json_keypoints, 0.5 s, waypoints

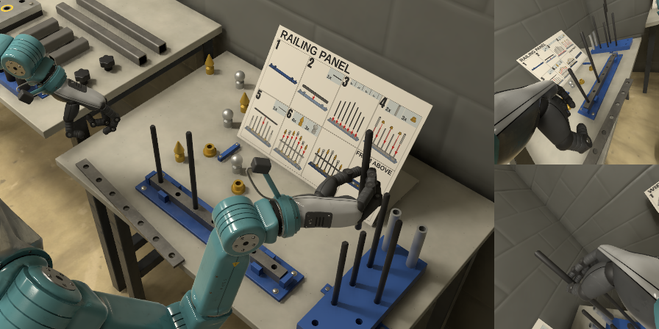R 578 -440 379, 99 13 -9, 13 -99 0, 6, tips 14 35 124, 24 56 126, 7 57 125. L 457 148 171, -15 -21 -97, -82 58 0, 23, tips 17 -20 107, 16 -74 108, 6 -43 74. Base. Camera -44 -760 1117, 51 47 -73, 67 -74 0
{"right": {"points": [459.1, -455.7, 389.7, 575.9, -426.9, 379.4, 579.3, -452.7, 379.4], "thumb": [14.5, 35.5, 124.1], "index": [24.2, 55.9, 125.7], "middle": [7.2, 57.1, 124.9]}, "left": {"points": [474.3, 172.7, 287.0, 438.9, 160.2, 171.0, 474.2, 135.1, 171.0], "thumb": [16.6, -20.1, 106.5], "index": [16.4, -73.7, 107.8], "middle": [6.0, -43.3, 74.0]}, "base": [0.0, 0.0, 0.000]}

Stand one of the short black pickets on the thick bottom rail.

{"right": {"points": [436.5, -324.5, 455.9, 554.3, -301.8, 445.6, 556.5, -321.7, 445.6], "thumb": [17.7, 58.8, 114.5], "index": [21.2, 43.2, 120.5], "middle": [5.9, 47.0, 119.9]}, "left": {"points": [473.9, 173.3, 287.3, 438.2, 160.9, 171.3, 474.1, 135.4, 171.3], "thumb": [16.8, -19.6, 106.5], "index": [16.4, -74.2, 108.6], "middle": [6.0, -43.3, 74.1]}, "base": [0.1, -0.1, 0.000]}
